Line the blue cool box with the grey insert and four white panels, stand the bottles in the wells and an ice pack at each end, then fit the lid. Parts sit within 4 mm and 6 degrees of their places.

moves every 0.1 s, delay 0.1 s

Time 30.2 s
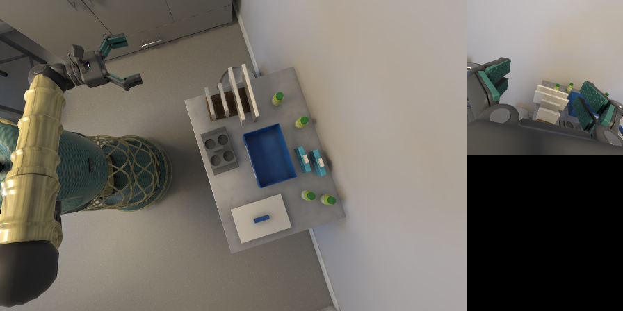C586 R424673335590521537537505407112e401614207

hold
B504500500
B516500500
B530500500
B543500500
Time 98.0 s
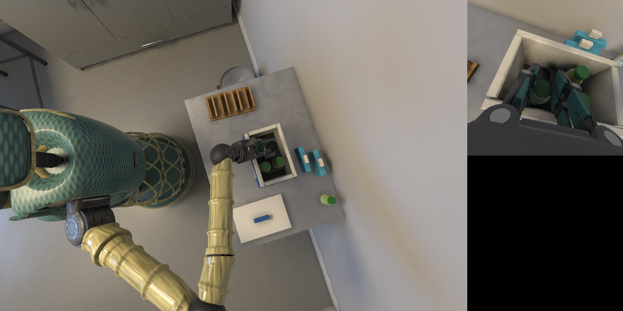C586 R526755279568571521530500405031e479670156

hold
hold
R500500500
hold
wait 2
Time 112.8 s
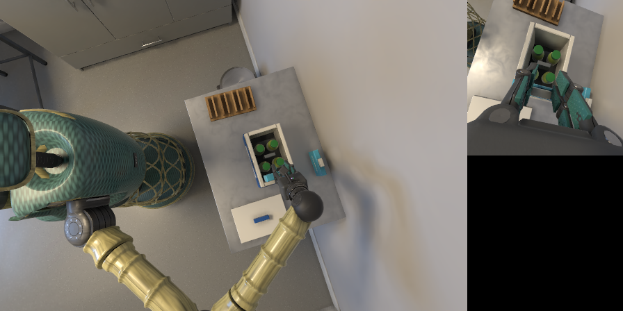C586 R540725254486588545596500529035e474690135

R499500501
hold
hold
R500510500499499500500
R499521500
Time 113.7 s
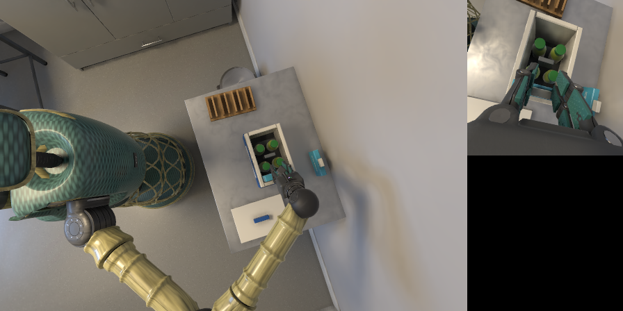C586 R540739254486589544595500530035e475696134

R500530499
R499522500
R499514501
R500512501
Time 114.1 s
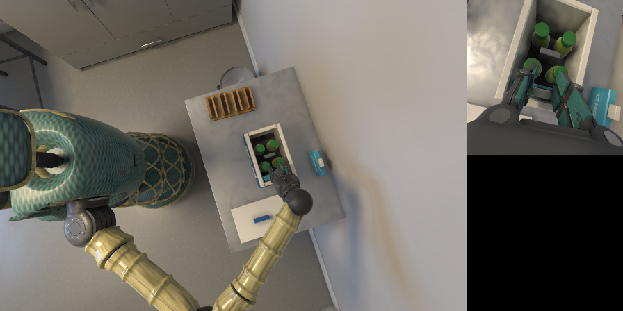C586 R540751254486589544595501530035e475700133

R500510500
R499509500
R499504500
hold
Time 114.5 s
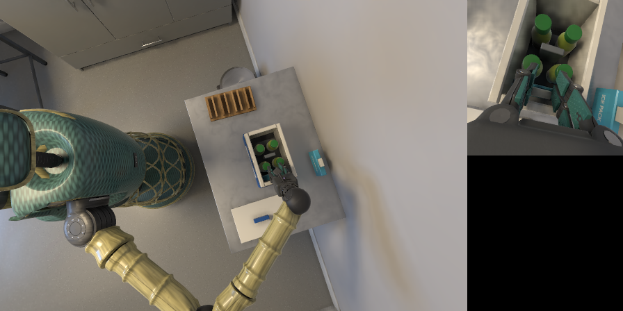C586 R540756254486589544595500530035e476702133

hold
R500501501500500500510
R500501501500500500506
hold
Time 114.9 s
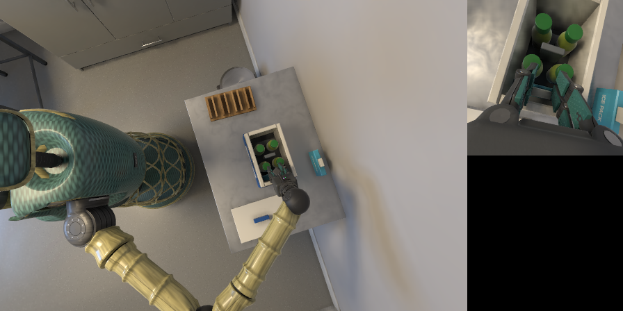C586 R540756254486589544595500530045e476702133

hold
R500497500
R500488500
R503477501500503500500
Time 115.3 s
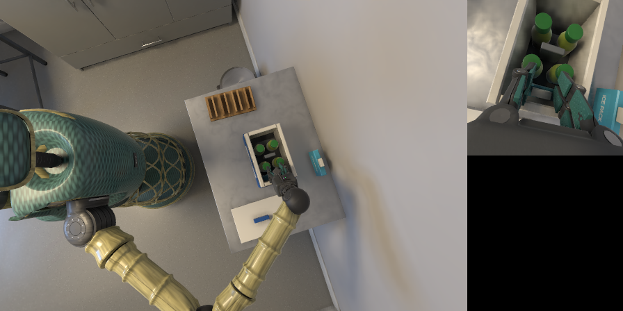C586 R540756254486589544595500530042e475701133

R515472504500514500500
R529474507500525500514e501486506
R538483509500532500500
R541494509500535500500
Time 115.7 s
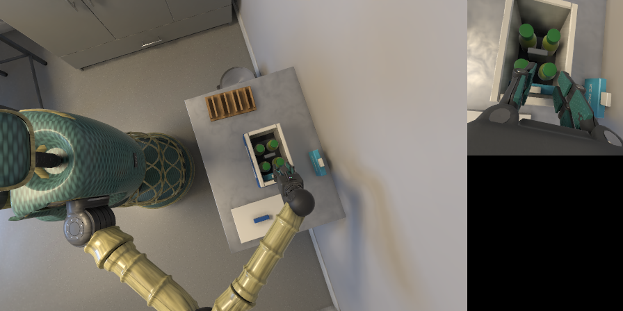C586 R546746255495589546599500511042e476696134

R542500509500537499500
R542503510500537499500
R542505509500537499500
R542507509500537499500
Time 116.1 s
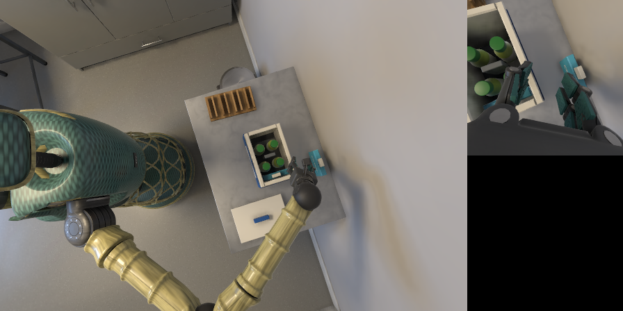C586 R567745260521589541589501453056e479687145

R542508509500537499500
R541509508500536499500
R536511507499532498500
R529512506499526498500e512495534
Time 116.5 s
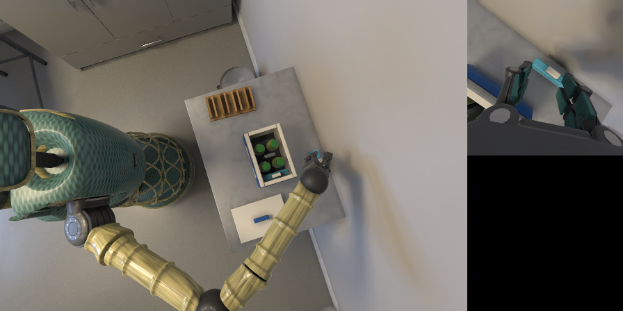C586 R584748263539589525553501415056e485680160

R520512504499518499500
R513512502500512499500
R506508501500506499500
hold
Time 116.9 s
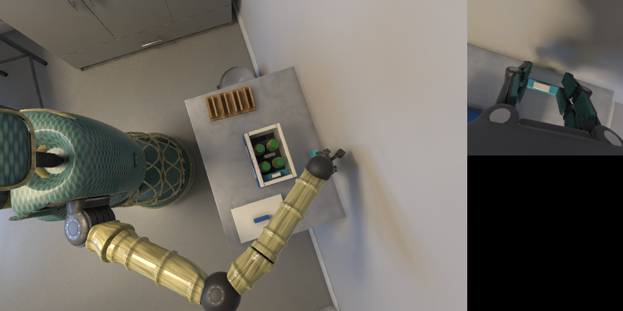C586 R592753264544588515531500405056e488681168

R499500500
hold
hold
hold
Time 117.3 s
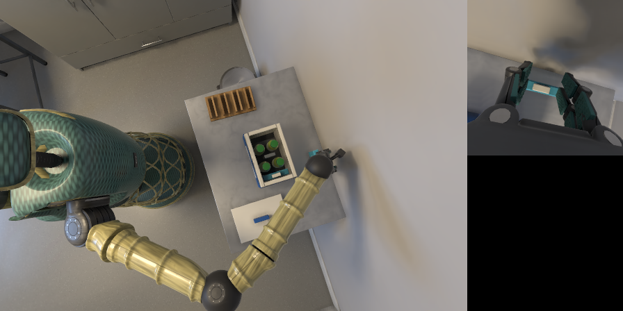C586 R592754264545588514531500405056e488681168

hold
hold
R500500500
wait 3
R502507500
R503513501
R504515501
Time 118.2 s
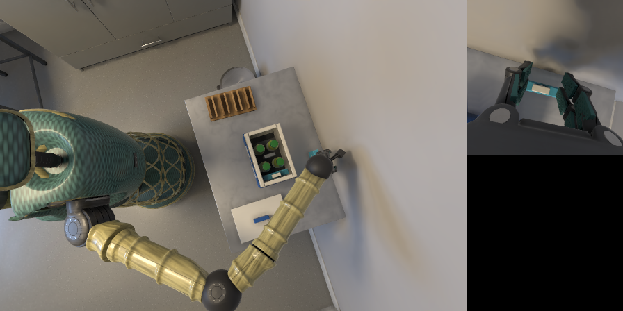C586 R593756264545588514531500405056e488682168

R503511502500500500493
R501506501
R500502501
hold
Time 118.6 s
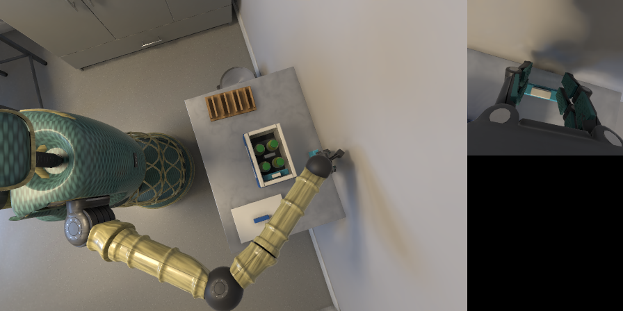C586 R594760264544588514531500405056e489684169

hold
hold
hold
hold
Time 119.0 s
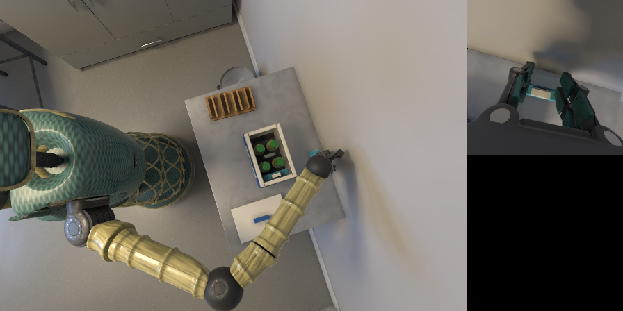C586 R594760264545588514531500405049e489684169

R500500500500500500475
hold
hold
hold
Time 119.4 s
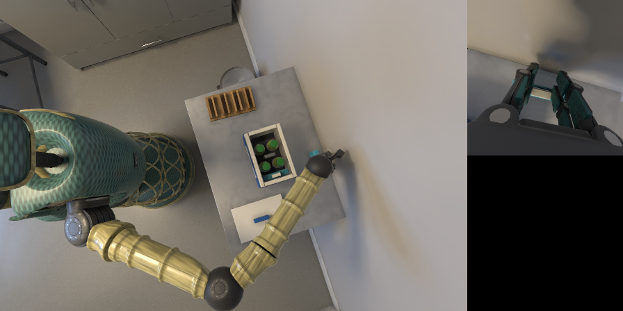C586 R594760264544588515531500405035e489684169

R499498501
R499487501
R500473500
R500454500
R498442501
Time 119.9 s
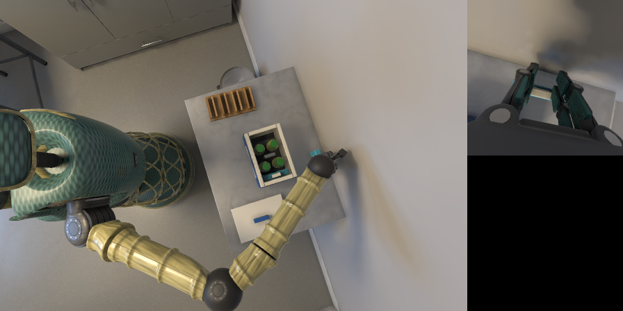C586 R594750264544588515531500405035e488680169

R493436504
R485439506
R469453512
R454470518499503500500
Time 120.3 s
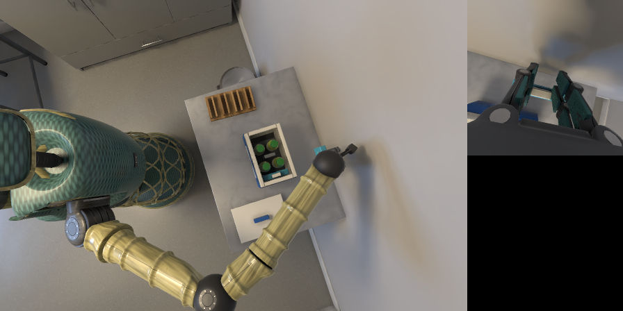C586 R587725267545588515531500405035e483668168

R445485521499513500500
R444493521500524501500
R449497519500531501500
R457498516499535501500e492471534
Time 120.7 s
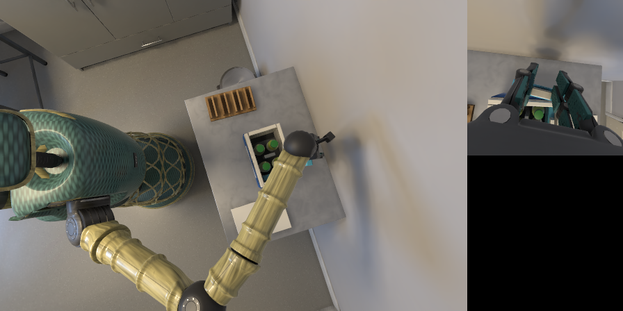C586 R565721276547588501501500400035e476654173

R462499513499538501500
R464500513499538501500
R465498512499538500500
R465498512499538500500
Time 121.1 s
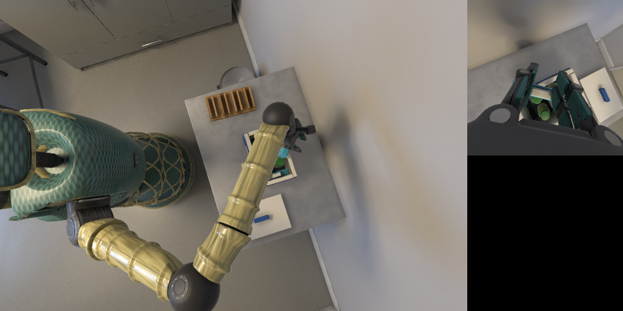C586 R549721281540588476449500414035e474644190

R466499512500538500500
R466502512500537500500
R470504511499533500500
R475506509499528500500
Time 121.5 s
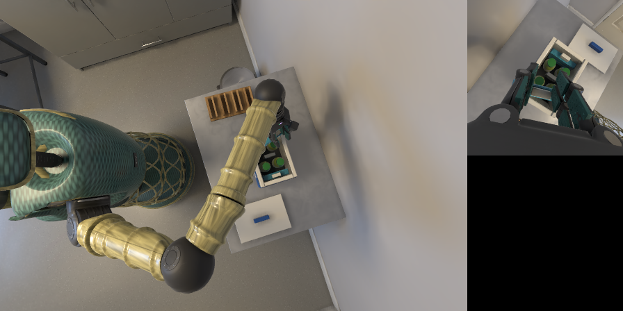C586 R535721286523588459413500451035e472639205

R482509506500519500500
R489510503500512500500
R495507501
hold
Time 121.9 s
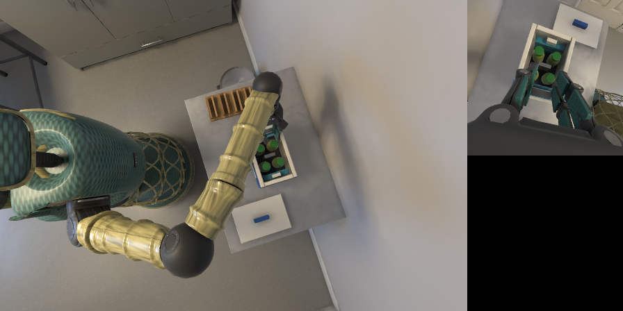C586 R530725287514588455405500470035e472639210

hold
hold
R500510500501501500500
R500521501e509511499
R500531501
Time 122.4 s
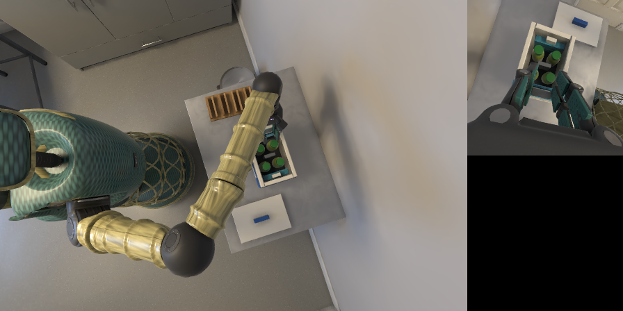C586 R530728288514588455404500471035e474642210

R499536501
R498538501500499500500
R499537501
R500530501
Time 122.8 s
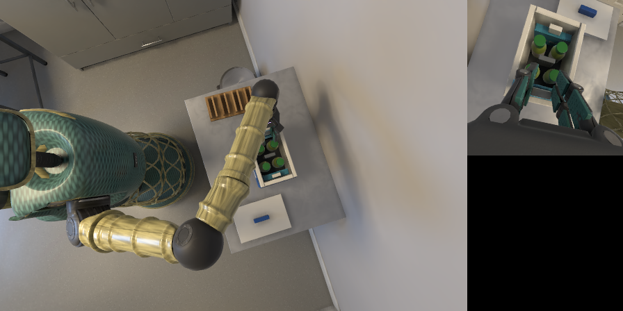C586 R530743288514588455405500470035e478648212

R499522501
R499514500
R499511499
R500510500
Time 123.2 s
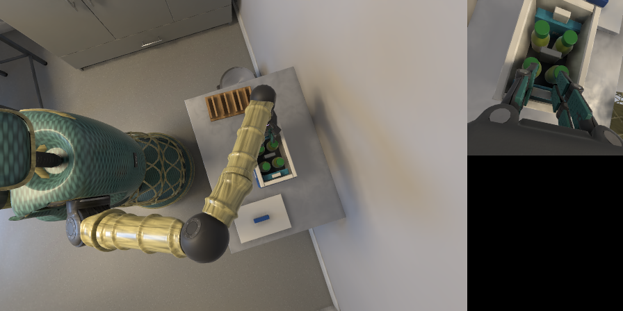C586 R529753288514588455405500470035e480651213

R500509500
R500505501
hold
hold
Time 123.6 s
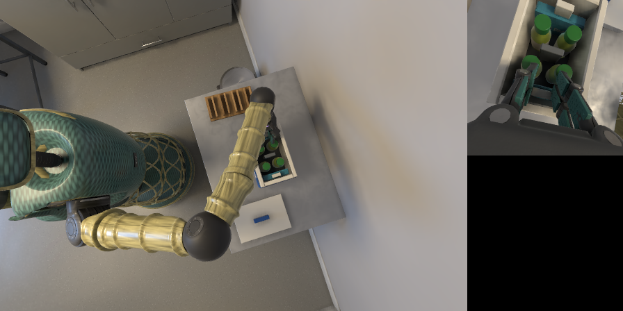C586 R530756288514588455405500470035e481652214

R500501500500500500510
R499501500500500500506
hold
R500499500
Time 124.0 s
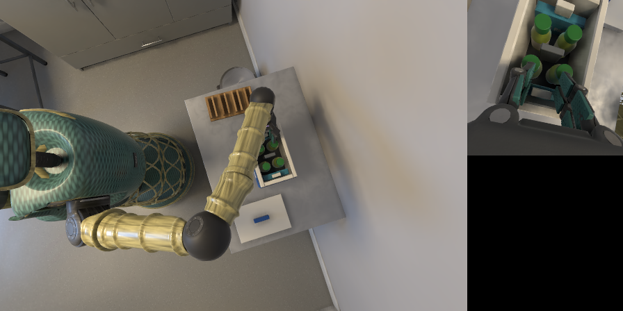C586 R529756288514588455405500470044e481652214

R500497500
R500487500
R500474497499500500500
R499465481497500499500e489483483
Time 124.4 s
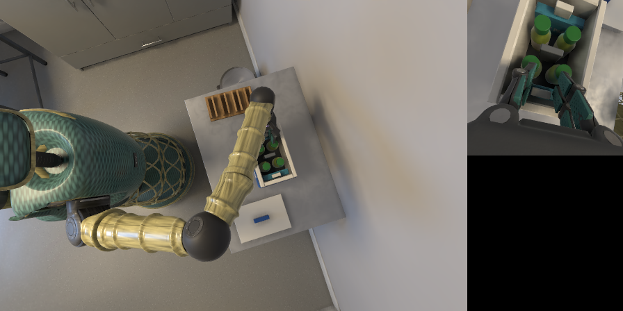C586 R530752288514588455405500470042e479650213

R498464462495500499540
R499476445493500498540
R498490437491501497540
R497502435490501497520
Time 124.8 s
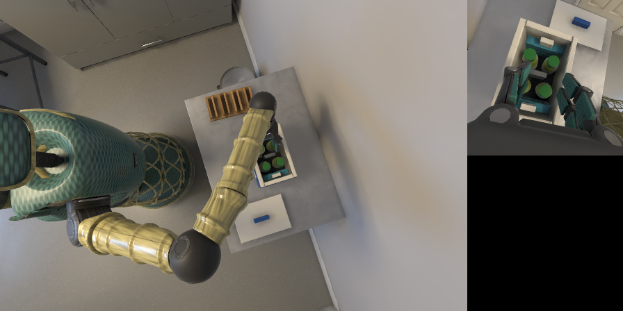C586 R529740270517584449405500470083e473641199

R498507434490500498500e490493465
R498510433491500498500e492496465
R498511433491500497500e491496467
R497512434490500497500e491497470
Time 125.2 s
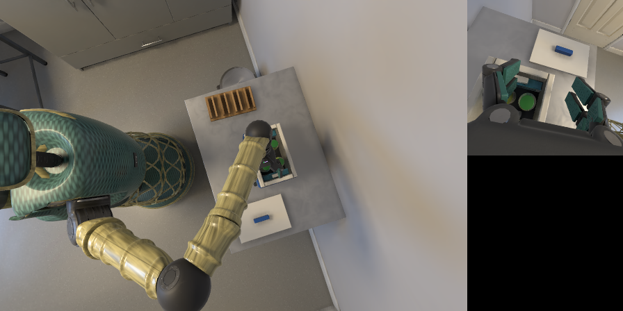C586 R528743242520576438405500470090e468638184

R497515436490501497500e493500473
R498521437491501498500e496504475
R498527442491500498500e500508479
R498533454493500498500
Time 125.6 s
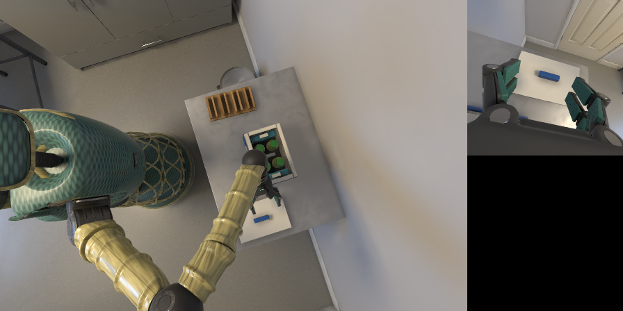C586 R527751215522567429405500470090e466640173

R498535468495500498500
R499530483497500499500
R499522493
R499511499
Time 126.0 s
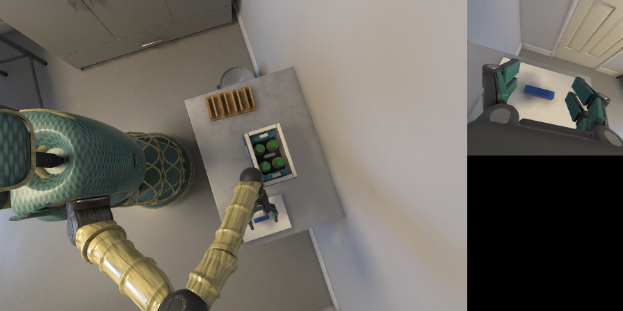C586 R526764203523562425405500470090e470645171

hold
hold
hold
R502509497
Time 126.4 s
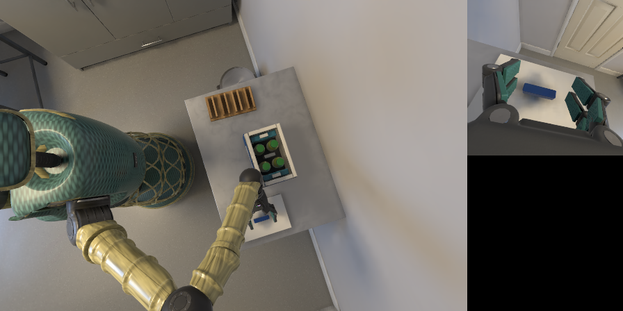C586 R526766203523562425405500470090e471646172

R502517495
R502519494
R502514496500500500492
R501507498
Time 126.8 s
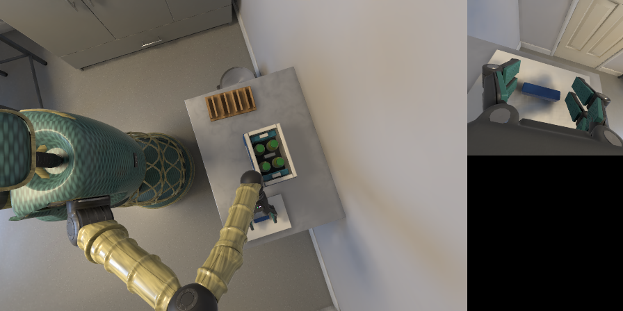C586 R527772200523562425404500470090e473649172

R500503500500500500468
hold
hold
R500499500
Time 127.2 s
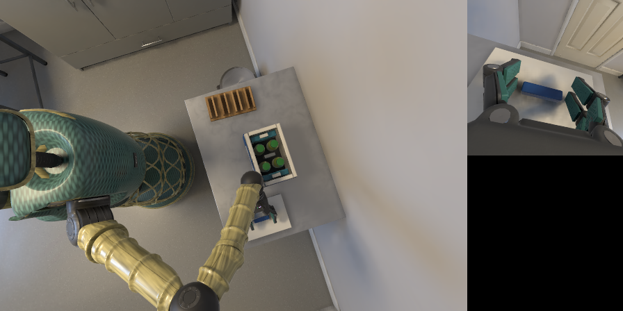C586 R527774200523562425404500470083e474651172

hold
hold
R499497500
R499486500
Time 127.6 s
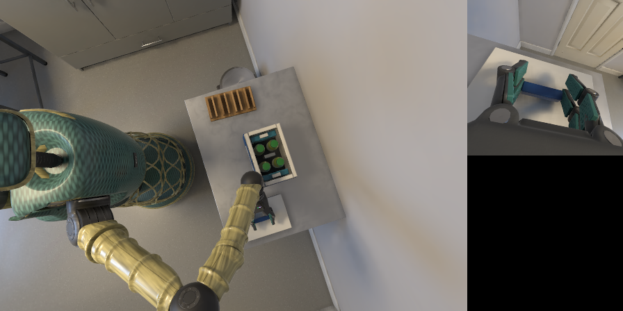C586 R527773200523562425404500470069e474650172

R500472501
R500455503500498500500
R501442506500496500500
R502438515500491500500
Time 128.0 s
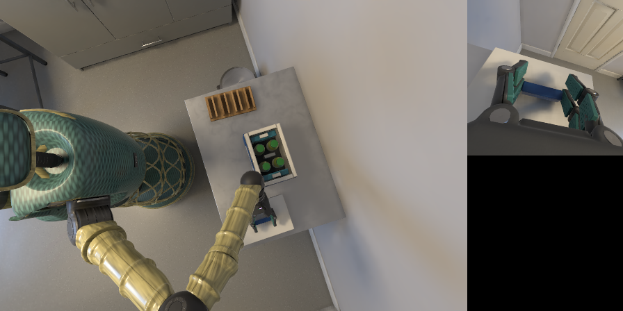C586 R527759201525562425405500468069e468644170

R504442526499484500500e471471495
R506454540499475500500
R507466551500468500500
R508481558500464499500
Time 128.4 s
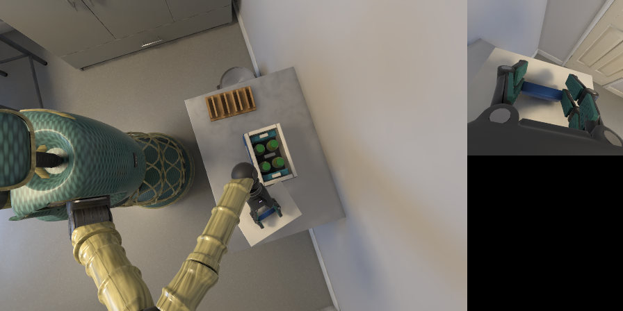C586 R530735217549562438422499437069e454630168

R508494560500462499500
R508504561500460500500
R507508561501460501500
R507509561502461500500
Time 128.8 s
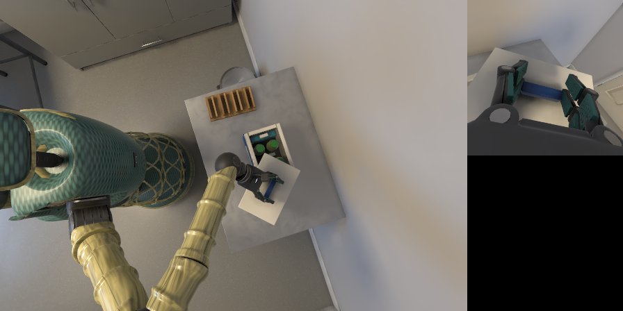C586 R533734240573561468461499408069e454629168

R506510560502462500500
R505509554501465500500
R504508546501470500500
R503505533501478500500
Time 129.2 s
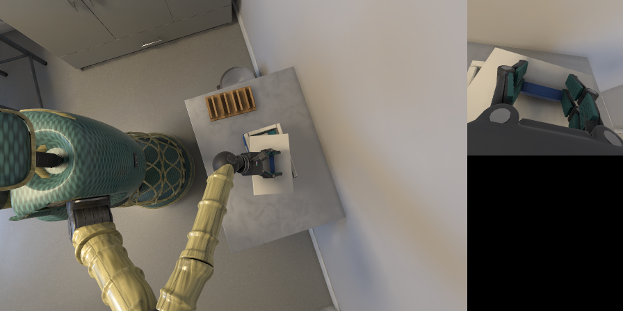C586 R536738264579561508512499401069e458634165

R502504521501485501500
R501503511
hold
R500501500500499500500
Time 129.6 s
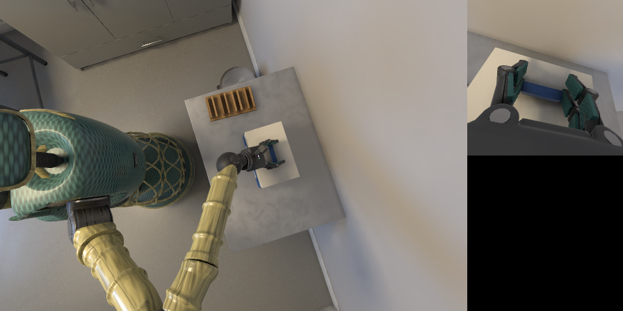C586 R536739272575562523529500404069e460638163

hold
hold
R501505501500502500500
R501509502500503500500
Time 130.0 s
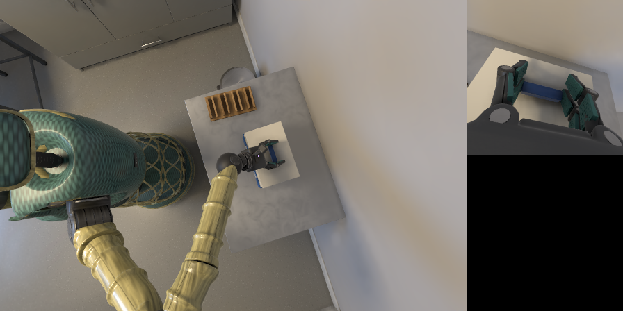C586 R536739271575562523530500405069e460638163

R501510502
R500509501
R500507500
R500506500
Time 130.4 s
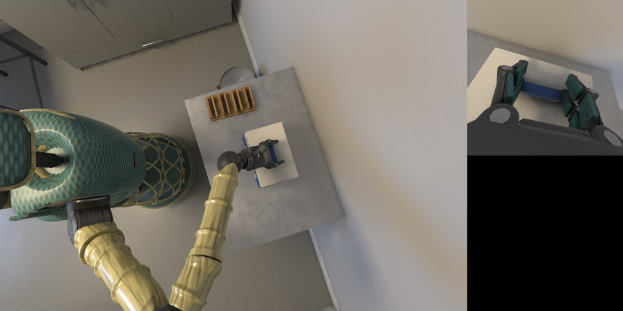C586 R537744272576561522528500404069e464641165

hold
R501503500499501500500
R501503501
hold
